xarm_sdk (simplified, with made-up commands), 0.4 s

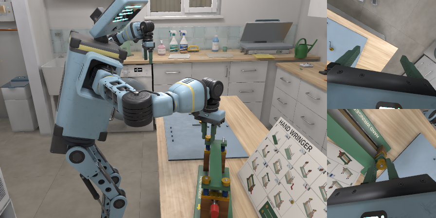R 409 -509 177, 0 0 -100, -55 83 -1, 26. L 388 304 335, 0 1 -100, 0 100 1, 110. Base. Camera -56 -1338 689, 29 88 -38, 95 -32 -1
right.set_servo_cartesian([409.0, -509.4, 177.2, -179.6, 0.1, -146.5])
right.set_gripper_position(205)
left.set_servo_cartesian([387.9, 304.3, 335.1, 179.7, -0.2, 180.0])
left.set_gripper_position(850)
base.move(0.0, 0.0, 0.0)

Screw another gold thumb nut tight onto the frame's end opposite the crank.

right.set_servo_cartesian([409.1, -509.4, 177.2, -179.6, 0.1, -143.8])
right.set_gripper_position(321)
left.set_servo_cartesian([387.7, 303.9, 335.4, 179.7, -0.2, 180.0])
base.move(0.1, 0.1, 0.0)
